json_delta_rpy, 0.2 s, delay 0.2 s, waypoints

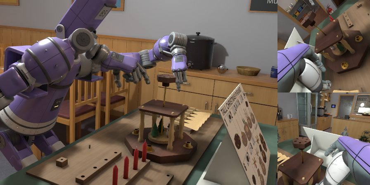R 487 -129 278, 8 55 -83, 96 20 22, 59, tips 15 -4 124, 15 97 125, 6 43 75, -10 41 66. L 541 203 209, 19 5 -98, -33 94 -2, 13, tips 15 -27 124, 15 -66 125, 6 -43 74, -10 -41 65. Base. Camera 913 -962 485, -42 87 -25, 89 45 6

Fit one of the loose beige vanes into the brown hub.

{"right": {"position": {"x": 0.6, "y": 0.3, "z": -0.5}, "rotation": {"roll": -0.1, "pitch": 0.1, "yaw": -0.6}, "grip": 0.62, "thumb": {"thumb_x": 0.6, "thumb_y": 0.1, "thumb_z": 0.0}, "index": {"index_x": 0.0, "index_y": -0.2, "index_z": 0.0}, "middle": {"middle_x": 0.0, "middle_y": 0.0, "middle_z": -1.0}, "ring": {"ring_x": 0.0, "ring_y": 0.0, "ring_z": 0.1}}, "left": {"position": {"x": -3.3, "y": 19.1, "z": -103.4}, "rotation": {"roll": -0.9, "pitch": -0.3, "yaw": -15.0}, "thumb": {"thumb_x": -0.2, "thumb_y": -0.2, "thumb_z": 0.0}, "index": {"index_x": -0.4, "index_y": -0.3, "index_z": 0.0}, "middle": {"middle_x": -0.1, "middle_y": -0.2, "middle_z": 0.6}, "ring": {"ring_x": 0.0, "ring_y": -0.1, "ring_z": 0.5}}}
